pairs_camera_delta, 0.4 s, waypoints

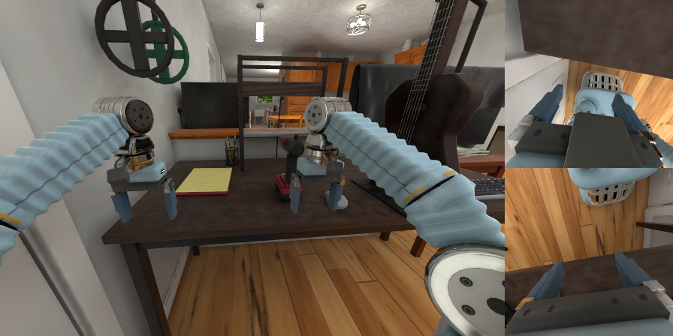R 159 95 437, 0 94 35, -100 3 -9, 94. L -245 109 401, 0 94 35, 100 -3 9, 94. Camera 336, 0 -94 -35

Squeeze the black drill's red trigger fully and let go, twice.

R: position x=+0 y=-84 z=-31 rotation rx=+0.1 ry=+0.0 rz=+0.0 | L: position x=+0 y=-84 z=-31 rotation rx=+0.1 ry=+0.0 rz=+0.0
